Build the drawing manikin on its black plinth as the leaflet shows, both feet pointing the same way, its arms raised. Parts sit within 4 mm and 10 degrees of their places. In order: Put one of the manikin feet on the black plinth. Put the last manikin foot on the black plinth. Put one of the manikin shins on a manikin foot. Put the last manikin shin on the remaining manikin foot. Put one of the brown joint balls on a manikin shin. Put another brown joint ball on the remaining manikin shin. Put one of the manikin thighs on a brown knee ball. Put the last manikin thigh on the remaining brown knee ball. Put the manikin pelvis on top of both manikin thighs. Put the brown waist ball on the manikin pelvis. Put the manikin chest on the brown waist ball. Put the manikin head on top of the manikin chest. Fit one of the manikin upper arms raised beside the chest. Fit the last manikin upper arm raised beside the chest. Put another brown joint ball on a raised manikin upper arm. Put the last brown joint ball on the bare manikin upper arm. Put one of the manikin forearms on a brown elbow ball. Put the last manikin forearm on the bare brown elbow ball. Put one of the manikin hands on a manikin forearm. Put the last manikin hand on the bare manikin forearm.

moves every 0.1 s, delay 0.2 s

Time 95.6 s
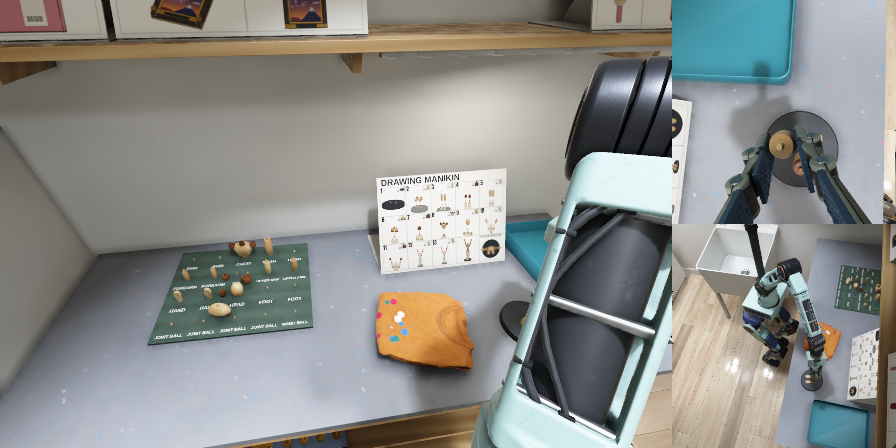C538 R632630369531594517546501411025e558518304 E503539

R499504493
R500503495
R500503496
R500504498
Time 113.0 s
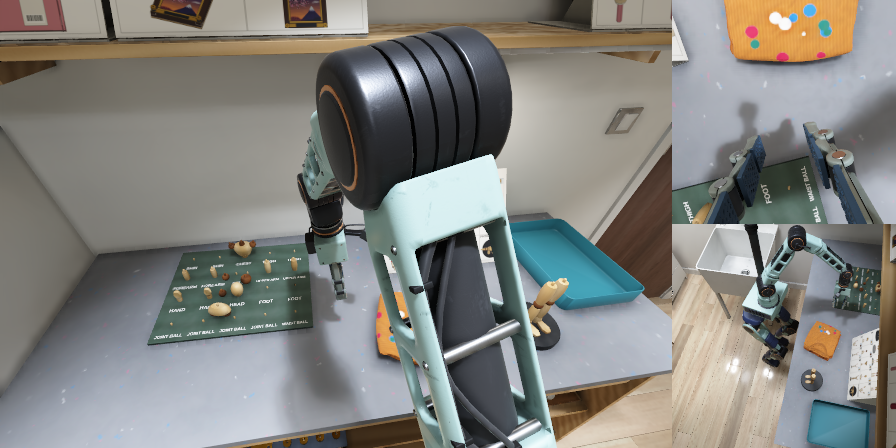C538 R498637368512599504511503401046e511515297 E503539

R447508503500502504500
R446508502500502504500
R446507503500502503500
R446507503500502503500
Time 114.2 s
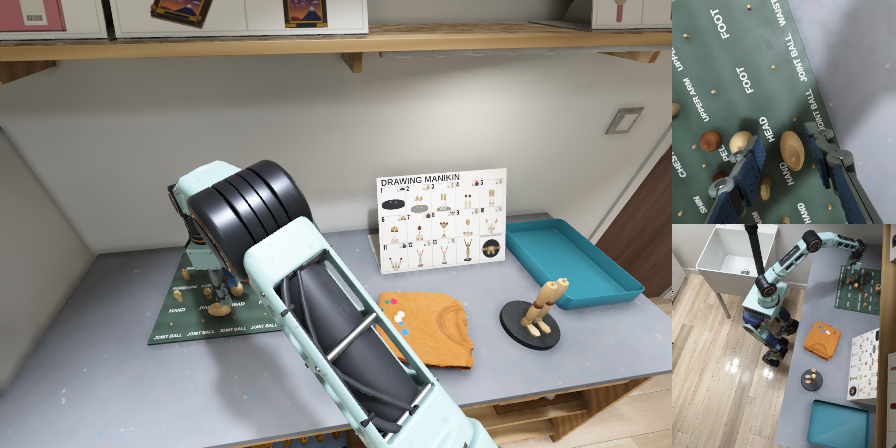C538 R429648370502600500501500400046e480542308 E503539

R492509501
hold
hold
hold
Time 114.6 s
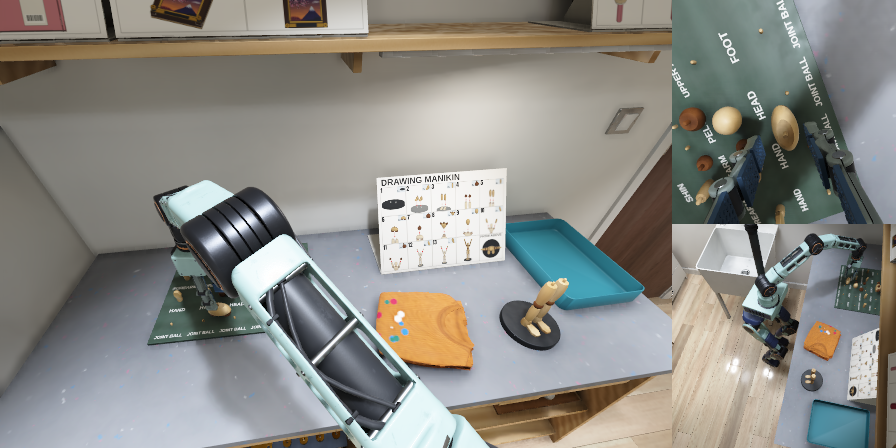C538 R421653371500600499500499400046e475551310 E503539

hold
R498509500500499500500
R497518499501498500500
R498525499
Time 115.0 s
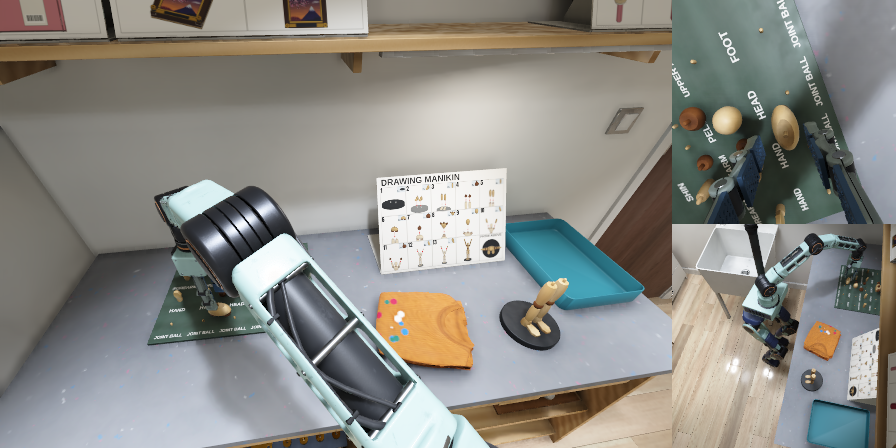C538 R421653371499600500500500400046e475551310 E503539

R499524500
R500519501
R500512500
R500505500
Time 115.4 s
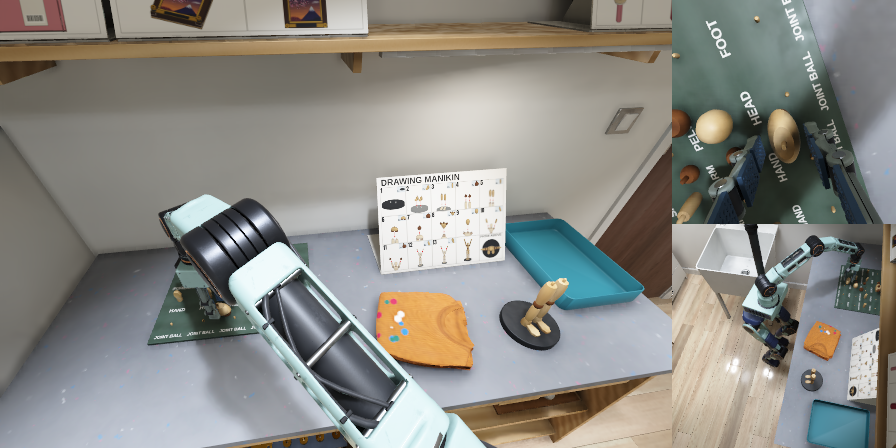C538 R420663370500600500501500400046e473555311 E503539

hold
hold
R500500500500500501460
R500500500500500501460
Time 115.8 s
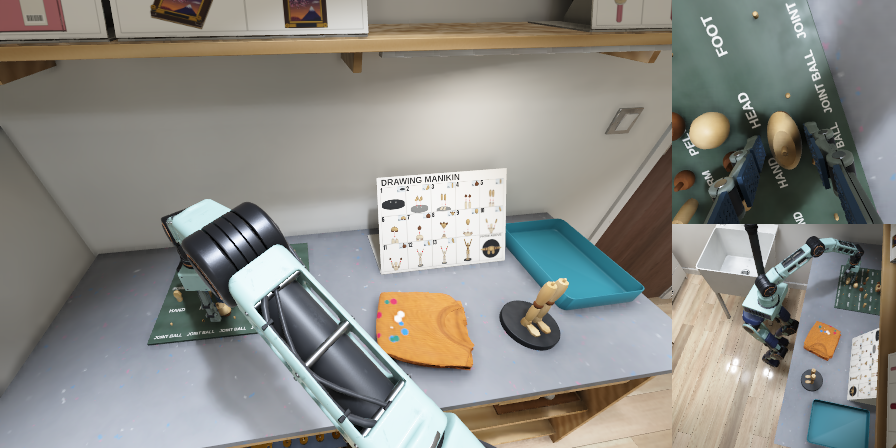C538 R420666371500600500501500400046e473557311 E503539

R500500500500500500460
R500500500500500500466
hold
hold
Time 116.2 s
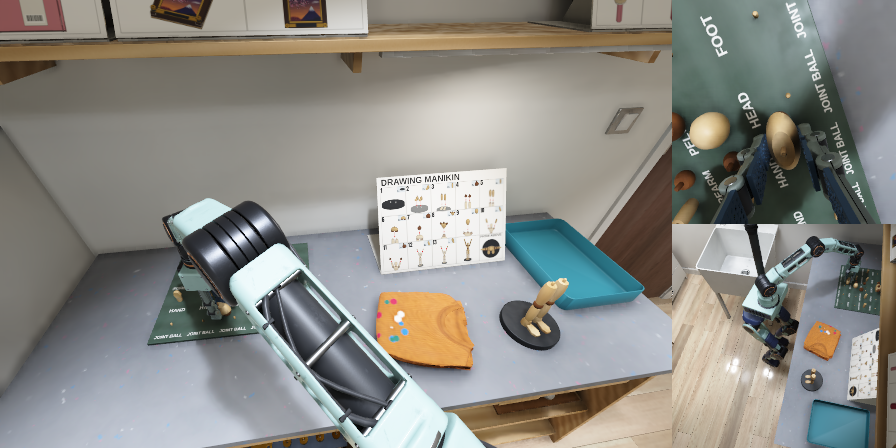C538 R420666371499600500501500400032e473557311 E503539

hold
hold
R501489500500499500500
R506478500
R522473500500498500500
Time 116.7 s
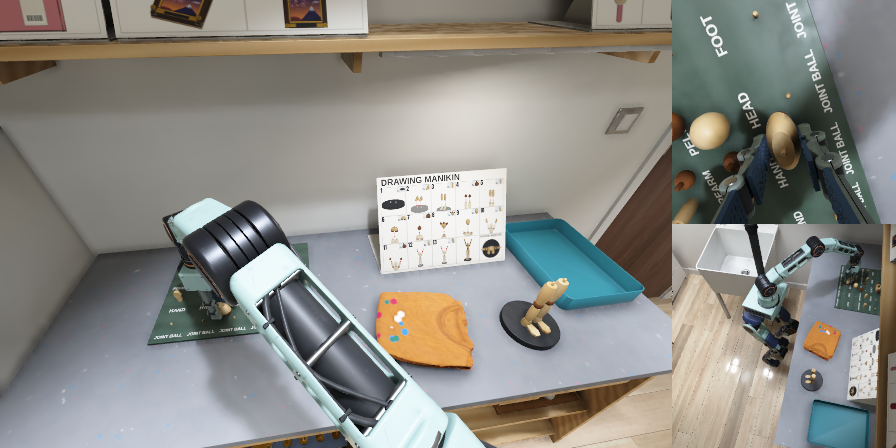C538 R420665371499600500501500400032e473557311 E503539

R540476500
R550480501499498499500
R552485501499498499500
R552489502499498499500
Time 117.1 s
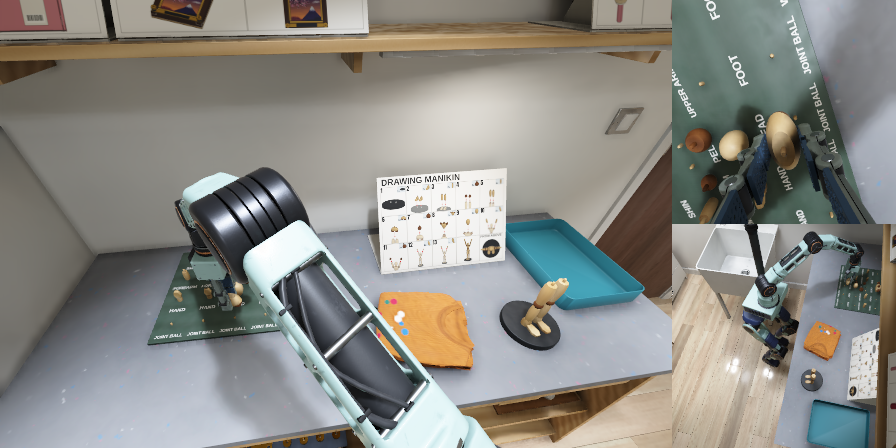C538 R432654371498600501504501400032e479545309 E503539

R554489501
R554489501500498499500
R554489501500498499500
R553489501499498499500
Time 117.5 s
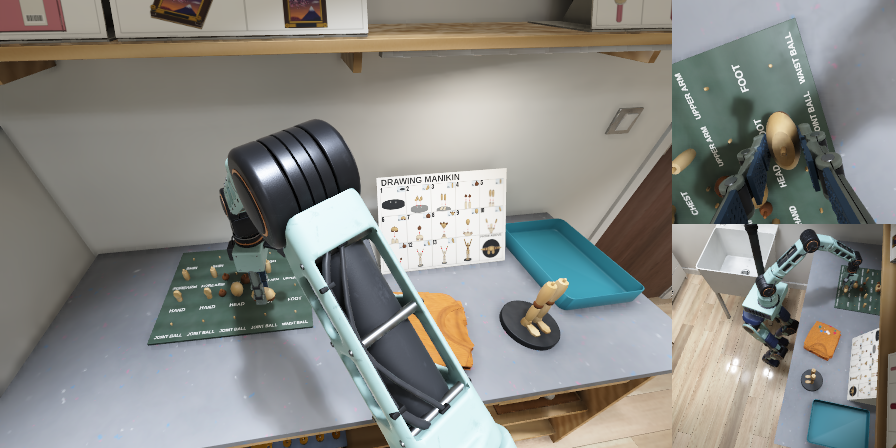C538 R455649372499600500507501400032e491532308 E503539

R553489501499498500500
R553489501499498500500
R554489501500498499500
R553489502500498499500
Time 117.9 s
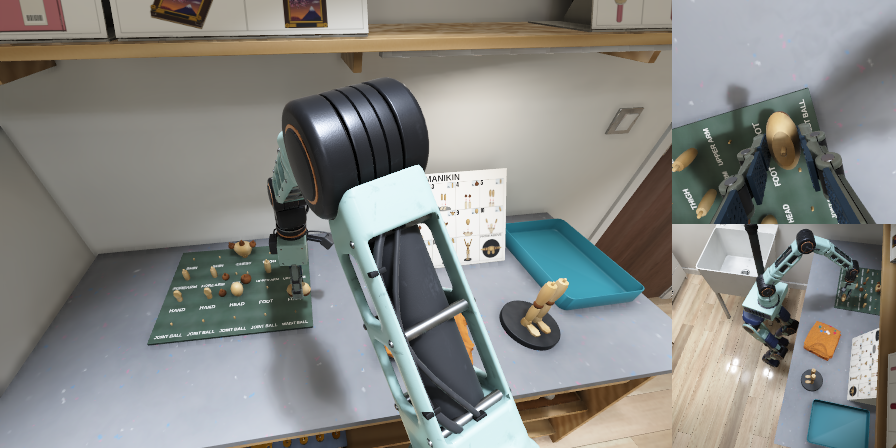C538 R478645372498600500510500401032e503523306 E503539

R552489501500498499500e528489497
R553489501499498500500e527490497
R553489501499498500500e523492496
R553489501500498500500
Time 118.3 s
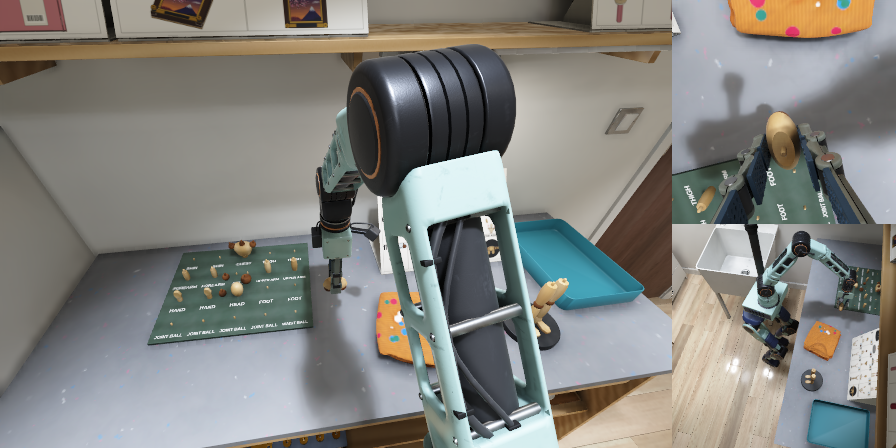C538 R501640373499600501513501401032e515517304 E503539

R553490501500498499500
R552489502500498499500
R552489502499498499500
R553489501500498500500
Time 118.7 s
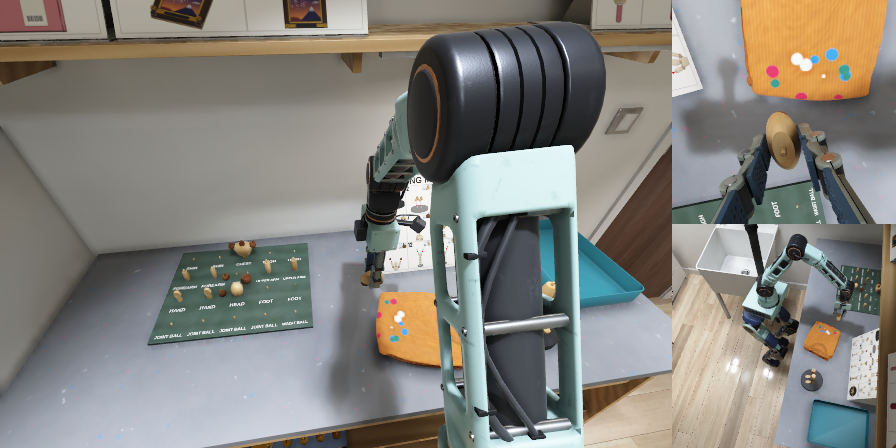C538 R525635374499600501517501401032e525514302 E503539

R554489501500498500500
R553489501500498500500
R553490502500498499500
R553490502500498499500
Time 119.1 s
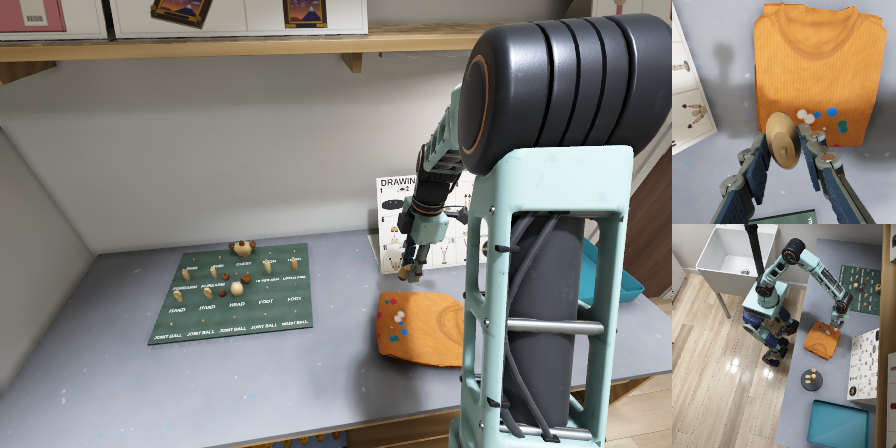C538 R548630375498600500520501402032e534513301 E503539

R554489501500498499500
R553489501500498500500
R553489501500498500500
R553490502500498500500
